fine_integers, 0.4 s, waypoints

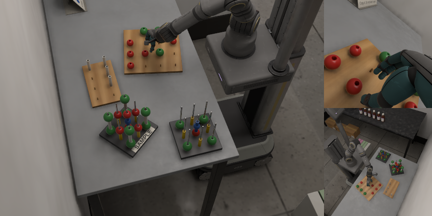R 430 -114 73, 20 0 -98, 0 -100 0, 42, tips 13 13 105, 18 66 105, 3 67 106. Base. Camera 718 1083 1484, -15 -52 -84, -96 27 1
42972,-11426,7296,31227,61,3208,4155,1250,1251,10454,1754,6645,10504,295,6685,10558,0,0,0

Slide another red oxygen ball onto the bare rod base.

44817,-11327,4460,31228,62,3208,4163,1259,1229,10454,1751,6653,10502,298,6692,10554,0,17,-1
